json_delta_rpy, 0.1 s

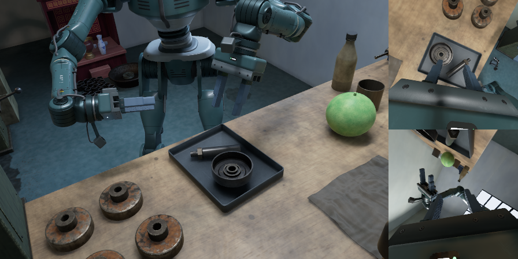R 561 24 1001, -30 95 -11, -68 -29 -68, 53. L 615 220 1025, 37 -28 -88, -63 -78 -1, 50. Camera 1254 243 1445, -79 -13 -60, -10 99 -8

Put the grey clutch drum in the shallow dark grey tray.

{"done": true}
